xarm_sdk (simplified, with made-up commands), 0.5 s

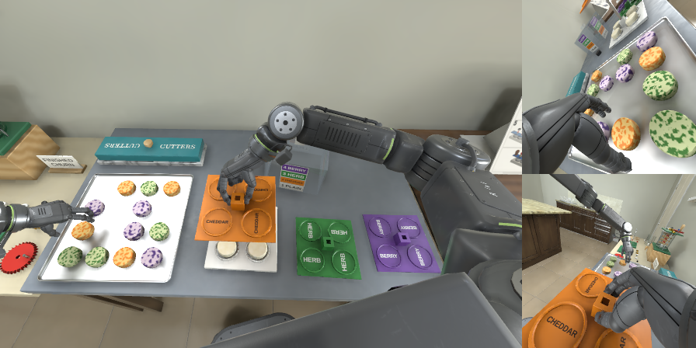R 390 -28 212, -43 13 -89, 26 97 2, 22, tips 14 21 104, 20 56 106, 5 55 105, -9 36 47, -18 35 43. L 510 429 52, 13 5 -99, -35 94 0, 74, tips 12 4 104, 20 -82 105, 5 -83 105, -8 -34 55, -18 -33 50. Base. Camera 126 -16 655, 58 -14 -80, -24 -97 0
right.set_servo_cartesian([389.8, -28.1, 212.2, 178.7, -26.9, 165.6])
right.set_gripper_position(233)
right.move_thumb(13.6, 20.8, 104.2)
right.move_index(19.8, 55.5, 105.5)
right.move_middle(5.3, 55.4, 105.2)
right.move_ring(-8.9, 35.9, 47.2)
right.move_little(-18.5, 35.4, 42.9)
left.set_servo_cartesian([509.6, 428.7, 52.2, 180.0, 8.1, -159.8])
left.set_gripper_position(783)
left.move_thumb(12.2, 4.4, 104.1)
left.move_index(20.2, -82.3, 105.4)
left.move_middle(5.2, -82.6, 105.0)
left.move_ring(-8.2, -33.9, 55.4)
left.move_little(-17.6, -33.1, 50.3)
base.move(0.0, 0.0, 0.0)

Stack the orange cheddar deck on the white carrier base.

right.set_servo_cartesian([389.6, -27.9, 166.4, 178.7, -26.8, 165.5])
right.set_gripper_position(77)
right.move_thumb(17.0, 49.7, 93.3)
right.move_index(17.8, 40.7, 100.6)
right.move_middle(4.5, 42.9, 99.7)
right.move_ring(-9.0, 36.2, 47.1)
right.move_little(-18.0, 34.9, 42.8)
left.set_servo_cartesian([509.5, 428.6, 52.4, 179.9, 8.2, -159.8])
left.set_gripper_position(782)
left.move_thumb(12.3, 4.3, 104.1)
left.move_index(20.2, -82.5, 105.3)
left.move_middle(5.2, -82.8, 105.0)
left.move_little(-17.4, -33.1, 50.4)
